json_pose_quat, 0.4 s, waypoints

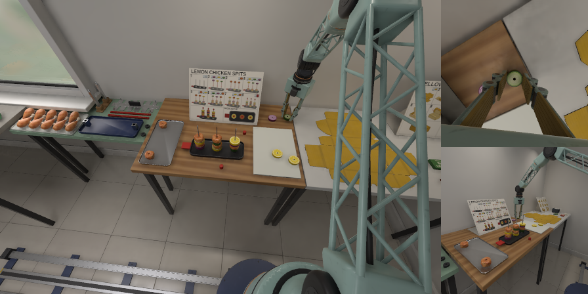R 946 -105 40, 0 0 -100, -59 -81 0, 41. Camera 57 218 786, 62 7 -78, 11 -99 0
{"arm": {"position": [0.946, -0.105, 0.040], "rotation": [0.000, -0.951, 0.310, 0.000], "gripper": 0.041}}

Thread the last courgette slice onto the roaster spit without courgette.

{"arm": {"position": [0.912, -0.043, 0.098], "rotation": [0.002, -0.950, 0.313, -0.001], "gripper": 0.037}}
